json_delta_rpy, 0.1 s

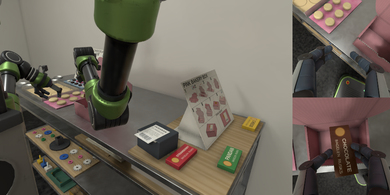R 514 231 138, 38 -10 -92, -29 -96 -1, 48, tips 0 -29 145, 12 32 146, -12 39 147. L 401 401 140, 58 21 -79, 35 -94 0, 44, tips 0 31 145, 12 -30 146, -12 -29 146. Base. Camera -202 -368 463, 85 38 -35, 41 -91 2

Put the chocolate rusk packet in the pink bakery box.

{"right": {"position": {"x": 0.5, "y": 0.6, "z": -0.3}, "grip": 0.26}}
